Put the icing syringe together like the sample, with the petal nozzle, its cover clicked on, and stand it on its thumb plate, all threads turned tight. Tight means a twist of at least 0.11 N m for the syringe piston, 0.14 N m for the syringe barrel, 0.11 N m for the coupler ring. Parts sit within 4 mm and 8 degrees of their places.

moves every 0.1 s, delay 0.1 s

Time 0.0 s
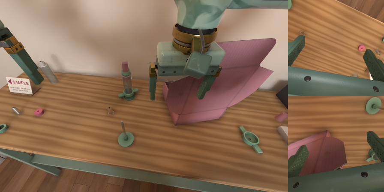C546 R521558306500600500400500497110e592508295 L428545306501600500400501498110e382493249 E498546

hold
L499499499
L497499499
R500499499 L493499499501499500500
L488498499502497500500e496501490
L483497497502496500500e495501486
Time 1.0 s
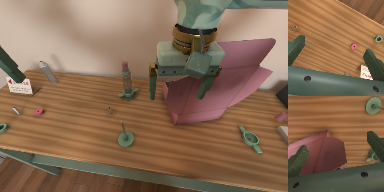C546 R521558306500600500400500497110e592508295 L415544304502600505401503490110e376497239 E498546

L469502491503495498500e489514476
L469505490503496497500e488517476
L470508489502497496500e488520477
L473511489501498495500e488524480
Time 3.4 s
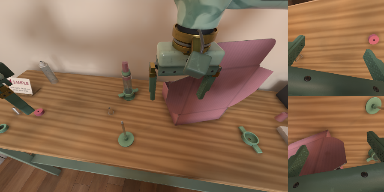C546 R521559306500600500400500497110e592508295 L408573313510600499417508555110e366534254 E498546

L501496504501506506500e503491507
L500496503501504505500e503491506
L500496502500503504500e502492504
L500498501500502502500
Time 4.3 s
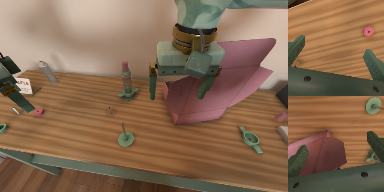C546 R521558306500600500400500497110e592508295 L408571315500600500422500563110e368530257 E498546

L500499499
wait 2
R509499491500510500500
R519498482500522500500
R528496475500533500500
R534494472500540500500 L501499499
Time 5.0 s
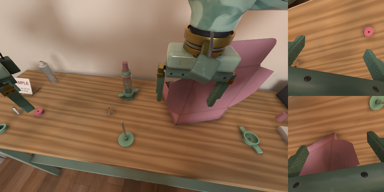C546 R528558299500600500404500527110e600509291 L408571315501600500422501563110e368530257 E498546

R536493472500543500500
R537494474499543500500
R531495479499536499500
R523496484499527499500
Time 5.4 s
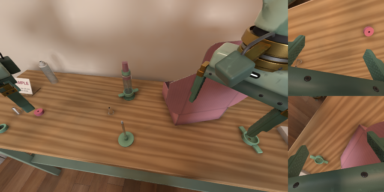C546 R543555288499600500437499577110e614512280 L408571315501600500422501563110e368530257 E498546

R512497491499515499500
R504499497
R500500500500500500500
hold
B499500499
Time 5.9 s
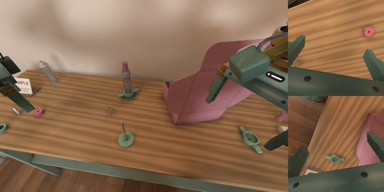C546 R546555286500600500447500585110e617512277 L408571315501600500422501563110e368530257 E498546

B492503492
B479509480
B466515468
B459519460
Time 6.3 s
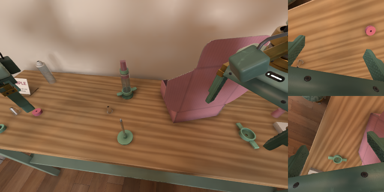C547 R546555286500600499447500585110e617512272 L408571315500600499422501563110e368530256 E498546

B459518459
B464516464
B475511475
B488505489
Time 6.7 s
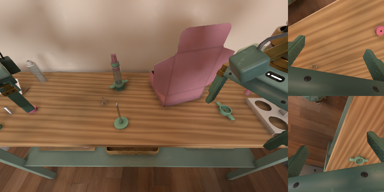C546 R546555286500600500447500585110e617512276 L408571315500600500422500563110e368530257 E498546

hold
hold
hold
hold
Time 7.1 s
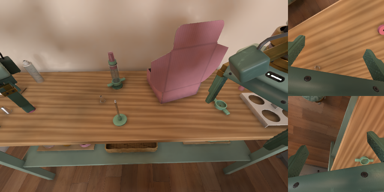C546 R546555286500600500447500585110e617512277 L408571315500600500422501563110e368530257 E498546

hold
hold
R508507509499509502495 L491506506500500500489
R517515519498519504486 L481513513500500500470
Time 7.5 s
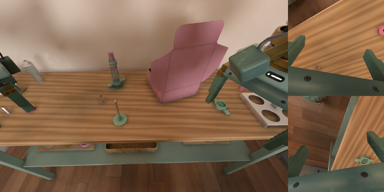C546 R547555287499600500449500586110e619514277 L408571315500600500422500563110e368531257 E498546

R525522530498528506500 L473520519
R530527537498534508491 L466525524500500500483
R533530540499537509500 L462528526
R534530542501538509492 L461528527501500501493
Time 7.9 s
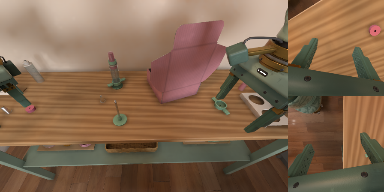C546 R558565301488599499491500600087e629527268 L394581325501600499422501563063e368535259 E498546

R534530543503538509500 L462527527501500501500
R535530544504539508495 L463527526
R536530544505539508500 L470522521
R536530545506539507500 L477516516501500501500
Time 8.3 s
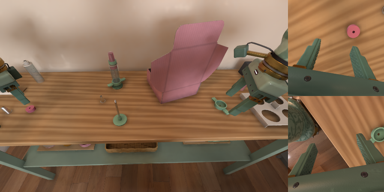C546 R573579320477597512548501588074e634536259 L378593336501600499422501563056e371540266 E498546

R537529545508539506500 L487508508
R536528543508537505500 L496502503
R530523535508530504500
R522516526507523502500e499502502
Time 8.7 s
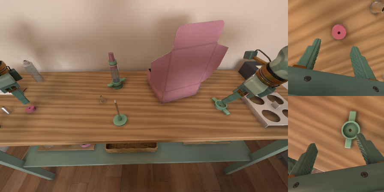C546 R588592339481593532587501549074e634541258 L374596340500600500422500563056e372541268 E498546

R512508515504513501500
R504501505 L500500499
hold
hold
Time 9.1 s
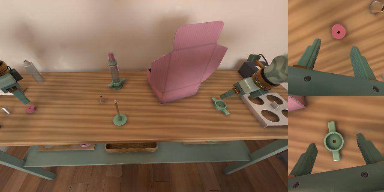C546 R593596344485591539594500535074e634541259 L374596340500600500422500563056e372541268 E498546

hold
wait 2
R499499499
hold
hold
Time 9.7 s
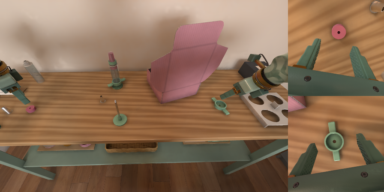C546 R592595344485591539594500535074e634541259 L374596340500600500422500563056e372541268 E498546

hold
R495513499500503500500 L495513498
R491527498500506500500 L491527496
R492533498 L493534497
R497531498 L498532499
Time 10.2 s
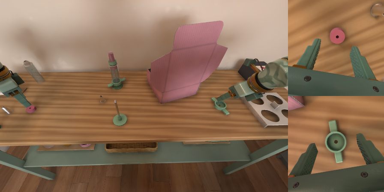C546 R590603344487591540595500530074e634544260 L371604339500600500422500563056e372545267 E498546

R501523498 L501522499
R501514499 L501512499
L500505499
R499501500
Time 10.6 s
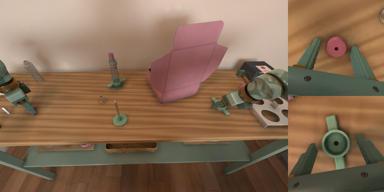C546 R590612344487591540595500530074e633546261 L371613339500600500422500562056e372547268 E498546

hold
L500499500
R500499499500500500460 L500499500500500500460
R500499499500500500460 L500499500500500500460
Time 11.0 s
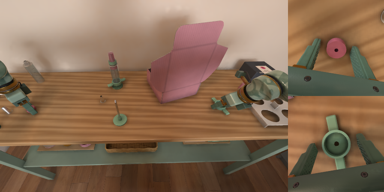C546 R590612344487591540595500530074e633546261 L371613339500600500422500562056e373547268 E498546

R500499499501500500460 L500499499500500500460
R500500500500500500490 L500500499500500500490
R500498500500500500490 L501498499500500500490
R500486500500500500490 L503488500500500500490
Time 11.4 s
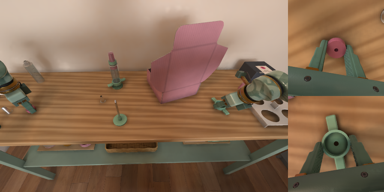C546 R590612344487591540595500530049e633546261 L371613339500600500422500562032e372547268 E498546

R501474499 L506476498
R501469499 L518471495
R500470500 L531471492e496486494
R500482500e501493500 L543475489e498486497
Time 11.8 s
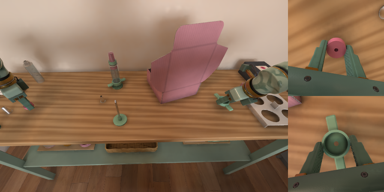C546 R590601344487591540595500530049e634543260 L377603338500600501422499562033e371543265 E498546

R500494500 L552480487
L555482486
R500500499 L553484486
L544487489
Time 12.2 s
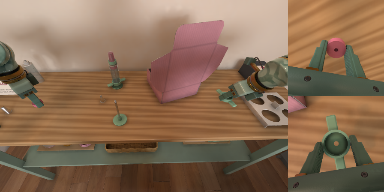C546 R590598344487591540595500530049e634542260 L399594332499600500422499563032e371538266 E498546

L533490491500500499500
L519494495
hold
hold
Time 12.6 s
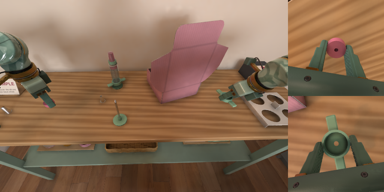C546 R590598344487591540595500530049e634542260 L411590329500600500422500563032e372537268 E498546

hold
B500501499
B499505495
B499514487
